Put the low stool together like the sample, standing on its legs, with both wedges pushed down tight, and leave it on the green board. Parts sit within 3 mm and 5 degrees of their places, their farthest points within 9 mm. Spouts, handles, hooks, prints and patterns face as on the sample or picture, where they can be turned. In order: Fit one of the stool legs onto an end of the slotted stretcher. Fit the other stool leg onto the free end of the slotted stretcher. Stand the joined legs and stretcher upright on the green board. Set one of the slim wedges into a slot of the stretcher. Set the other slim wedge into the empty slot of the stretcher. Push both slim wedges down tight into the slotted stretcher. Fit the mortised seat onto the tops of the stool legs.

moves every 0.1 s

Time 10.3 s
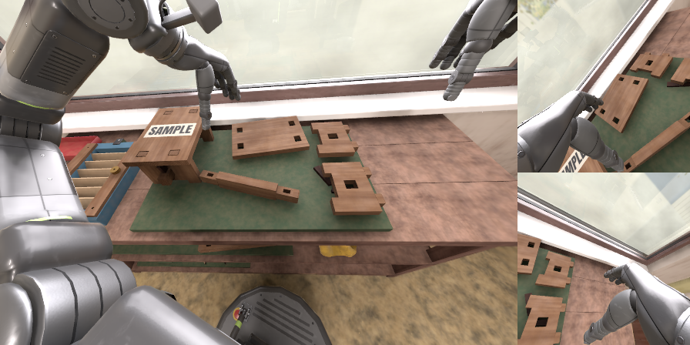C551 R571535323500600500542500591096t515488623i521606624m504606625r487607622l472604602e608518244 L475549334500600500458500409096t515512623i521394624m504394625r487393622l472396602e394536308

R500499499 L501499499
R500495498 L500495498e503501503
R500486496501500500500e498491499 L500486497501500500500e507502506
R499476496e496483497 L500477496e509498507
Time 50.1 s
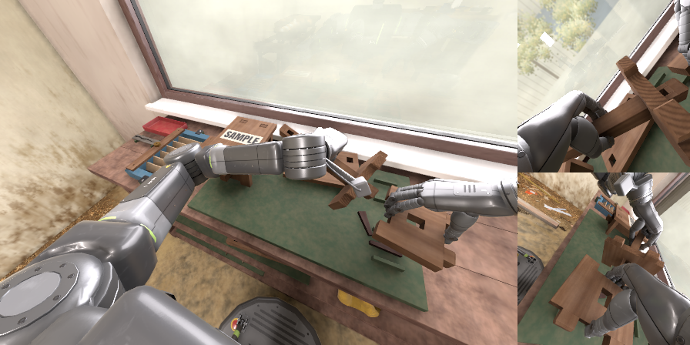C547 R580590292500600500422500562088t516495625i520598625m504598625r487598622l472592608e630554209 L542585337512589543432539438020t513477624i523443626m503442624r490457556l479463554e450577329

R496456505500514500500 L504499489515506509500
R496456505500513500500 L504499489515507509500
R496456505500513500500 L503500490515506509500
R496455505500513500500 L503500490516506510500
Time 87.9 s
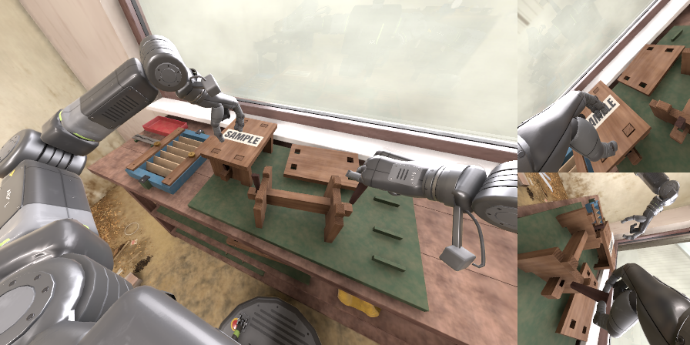C547 R559583317514576563408486536008t518531607i518561609m506545563r490542556l478542551e628563223 L475571355502600498437499422052t515487624i523420626m506420625r490460566l478461559e391553310

R489493509506488490500
R490502506505491493500
R492512503503495496500
R494517501
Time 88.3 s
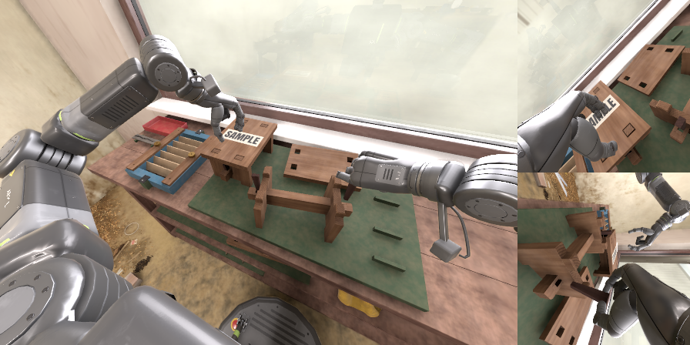C547 R555585320513571569403493525008t518531607i518561609m506545563r490542556l478542551e626563228 L475571355502600498437499422052t515487624i523420626m506420625r490460566l478461559e392553310

R496514500
R497508500
R499503499
hold
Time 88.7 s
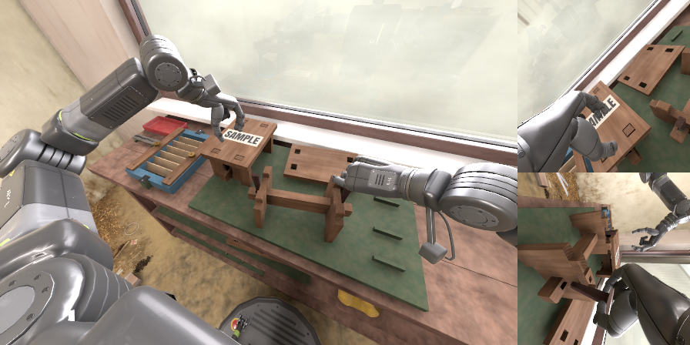C547 R554589321513571569404493525008t518531607i518561609m506545563r490542556l478542551e626565229 L475571355502600498437499422052t515487624i523420626m506420625r490460566l478461559e392553310

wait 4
R501499498
hold
hold
hold
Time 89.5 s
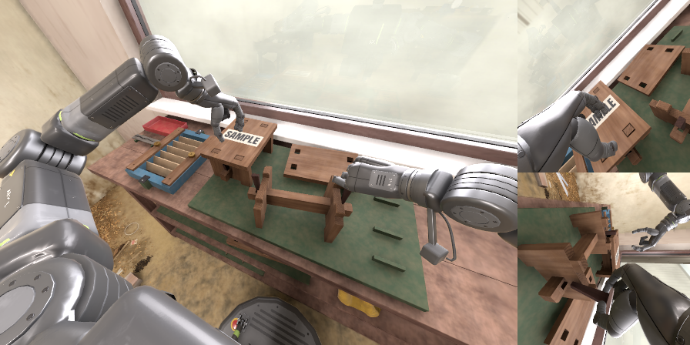C547 R554589320513571569404493525008t518531607i518561609m506545563r490542556l478542551e626565228 L475571355502600498437499422052t515487624i523420626m506420625r490460566l478461559e391553310

R500502499500499499500
R499505499499498498500t500521488r500501499
R499507498499498497500
R499507498500499498500
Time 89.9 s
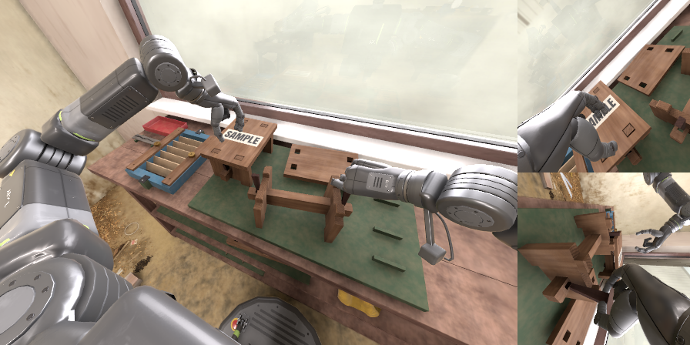C547 R554591320514572568403496523008t517531607i518561609m506545563r490543556l478542551e625566229 L475571355502600498437499422052t515487624i523420626m506420625r490460566l478461559e391553310

R500506499503500498500
R500504498506500498500
R500502496509500498500
R499501493511500498500
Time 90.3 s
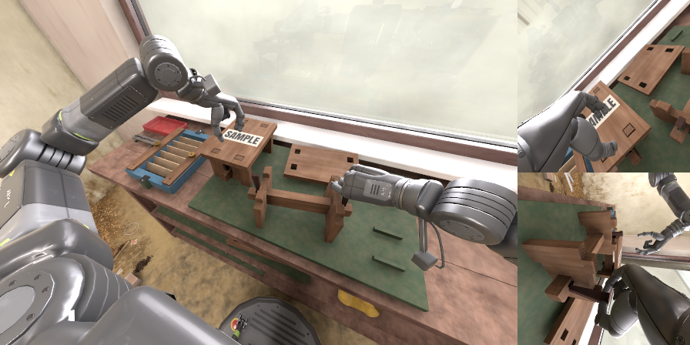C547 R553592320515564575403496523007t516531607i518561609m506545563r490543556l478542551e626568227 L475571355502600498437499422052t515487624i523420626m506420625r490460566l478461559e392553310

R499501492512500497500
R499501491511500497500
R499502491510500497500
R499502492509500498500
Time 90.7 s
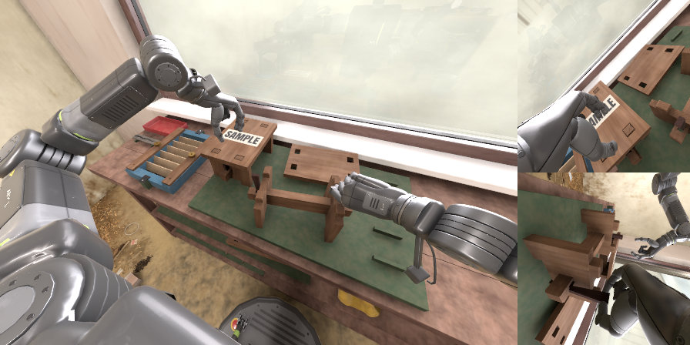C547 R553592317517552584403497522007t515531607i518561609m506545563r490543556l478542551e626573222 L475571356502600498437499422052t515487624i523420626m506420625r490460566l478461559e392553310

R500503493508500498500
R500503494506500498500
hold
R501501499501500500500
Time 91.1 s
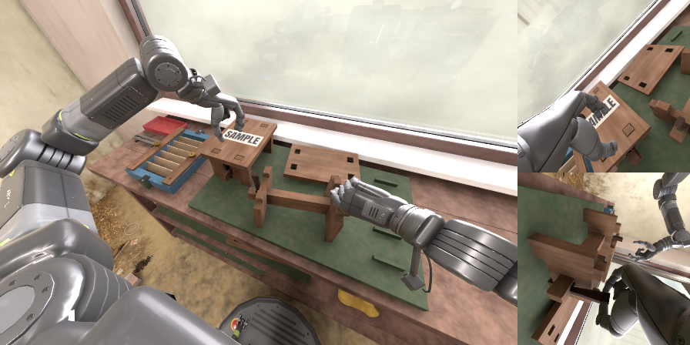C547 R552592316518545587402497522007t514531607i518561609m506545563r490543556l478542551e626577219 L475571356502600498437499422052t515487624i523420626m506420625r490460566l478461559e392553310

R501501500t506520488i505477483
hold
R501501499500501500500
hold
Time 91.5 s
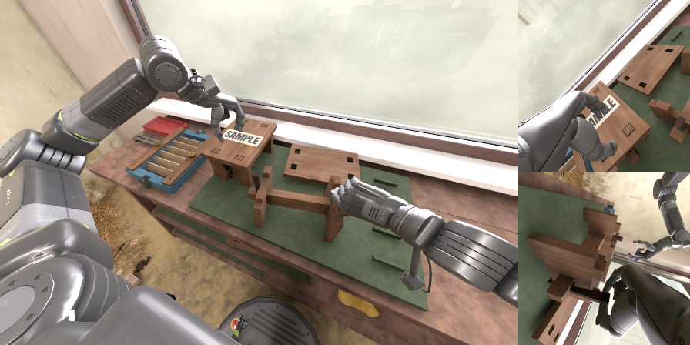C547 R552592316518545588403497522007t515531607i518561609m506545563r490543556l478542551e626577219 L475571356502600498437499422052t515487624i523420626m506420625r490460566l478461559e392553310

hold
R501501500500500500500
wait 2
R501498500
R501495501498500501500
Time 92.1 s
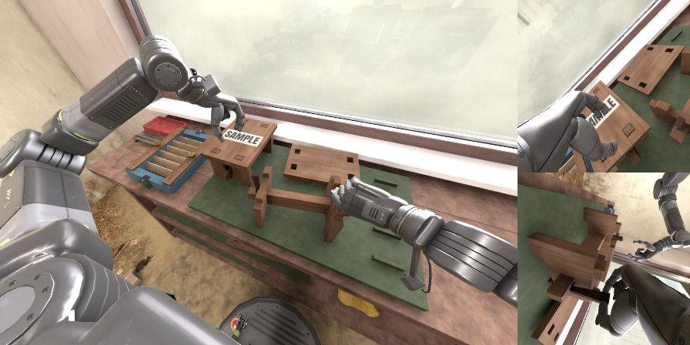C547 R552592316518544588403497522007t515531607i518561609m506545563r490543556l478542551e626577219 L475571356502600498437499422052t515487624i523420626m506420625r490460566l478461559e392553310

R502494504493501505500
R502495507488501508500
R503496508484501511500
R503496509483501511500
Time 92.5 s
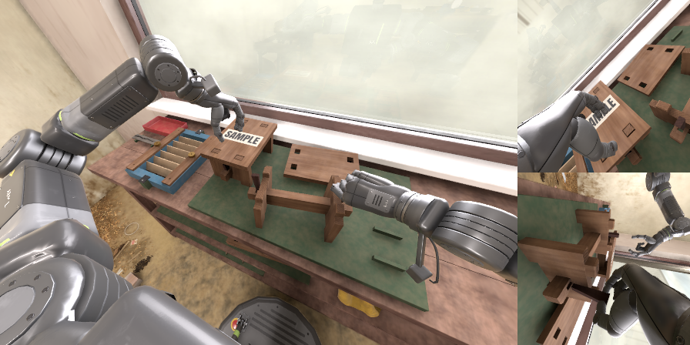C547 R553591318514559580403491524008t518531607i518561609m506545563r490543556l478542551e626572222 L475571355502600498437499422052t515487624i523420626m506420625r490460566l478461559e391553310

R502497508485501510500
R501498506489501508500e500488509
R501499502494500505500
R500498500
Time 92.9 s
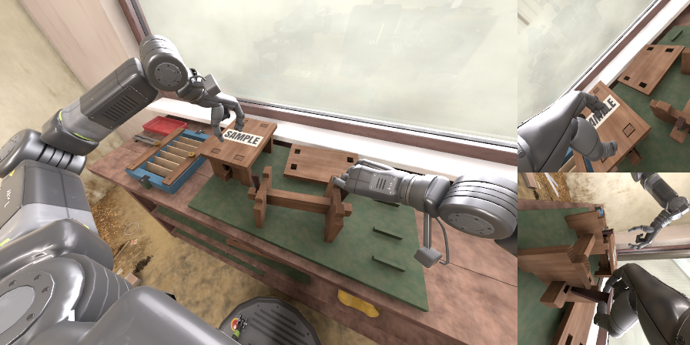C547 R554591320508572569405485527008t518531607i518561609m506545563r490543556l478542551e626567226 L475571355502600498437499422052t515487624i523420626m506420625r490460566l478461559e391553310

hold
R500499499500500500500
hold
hold
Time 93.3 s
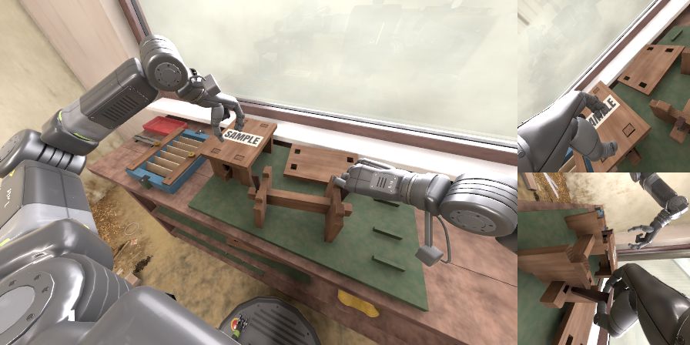C547 R554591321508573568405485527008t518531607i518561609m506545563r490543556l478542551e626566226 L475571355502600498437499422052t515487624i523420626m506420625r490460566l478461559e391553310

R499500498496499499500
R499500497492498499500
R499501497491497499500
R500503498492497499500
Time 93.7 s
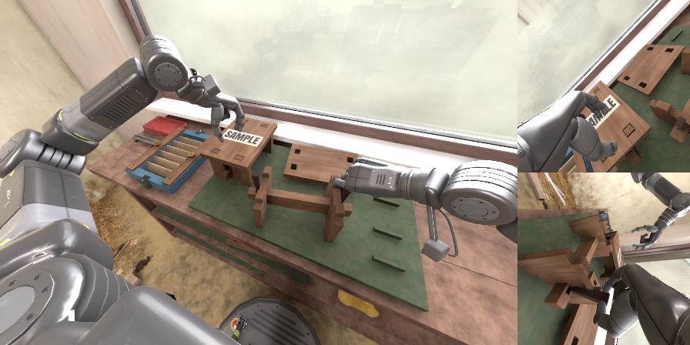C547 R553592320507579561404489525008t518531607i518561609m506545563r490543556l478542551e626564229 L475571355502600498437499422052t515487624i523420626m506420625r490460566l478461559e391553310

R500504498
R500503498
hold
hold
hold
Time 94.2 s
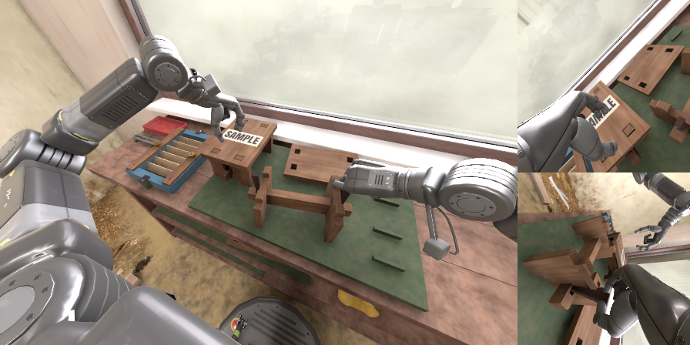C547 R553594319506580559404490524008t519531607i518560609m506545563r490543556l478542551e625564230 L475571355502600498437499422052t515487624i523420626m506420625r490460566l478461559e391553310

R500500500503499498500
R499500500506498496500
R499500496510499496500
R499499492512500496500
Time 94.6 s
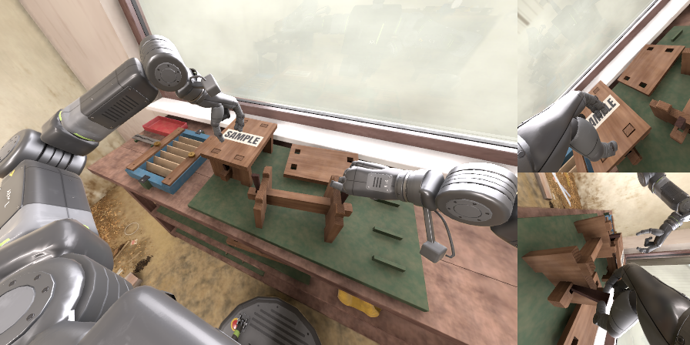C547 R553594319509576565403492522008t519531607i518560609m506545563r490543556l478542551e626565228 L475571355502600498437499422052t515487624i523420626m506420625r490460566l478461559e391553310

R498500490513500497500
R498501490513500497500
R498502491511500498500
R498502493508500498500
